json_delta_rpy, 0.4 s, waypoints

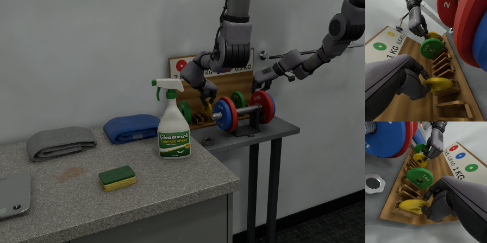R 535 -54 79, 40 11 -91, 13 98 17, 0, tips 13 39 122, 21 57 124, 5 45 63, -12 42 56, -28 39 51. L 489 208 78, 41 4 -91, -46 87 -17, 0, tips 13 -39 122, 21 -57 124, 5 -44 66, -11 -40 59, -27 -38 54. Base. Camera -819 595 529, 91 -19 -36, -22 -97 -5

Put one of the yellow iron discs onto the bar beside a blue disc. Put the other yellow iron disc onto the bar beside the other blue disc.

{"right": {"position": {"x": -1.6, "y": -0.7, "z": -0.7}, "rotation": {"roll": -0.3, "pitch": 0.1, "yaw": 0.2}, "thumb": {"thumb_x": 8.2, "thumb_y": 34.8, "thumb_z": -20.6}, "index": {"index_x": -3.0, "index_y": -36.5, "index_z": -24.1}, "middle": {"middle_x": 0.0, "middle_y": -0.1, "middle_z": 0.3}, "ring": {"ring_x": 0.2, "ring_y": -0.3, "ring_z": 0.0}, "little": {"little_x": 0.1, "little_y": 0.4, "little_z": -0.4}}, "left": {"position": {"x": -1.0, "y": -0.4, "z": 0.2}, "rotation": {"roll": 0.0, "pitch": 0.1, "yaw": -0.1}, "thumb": {"thumb_x": 9.9, "thumb_y": -36.0, "thumb_z": -21.0}, "index": {"index_x": -3.0, "index_y": 36.8, "index_z": -24.6}, "middle": {"middle_x": 0.0, "middle_y": -1.0, "middle_z": -3.5}, "ring": {"ring_x": 0.0, "ring_y": -1.4, "ring_z": -2.2}, "little": {"little_x": -0.2, "little_y": -1.8, "little_z": -3.1}}, "base": {"forward": 0.1, "left": 0.0, "turn_left": 0.0}}
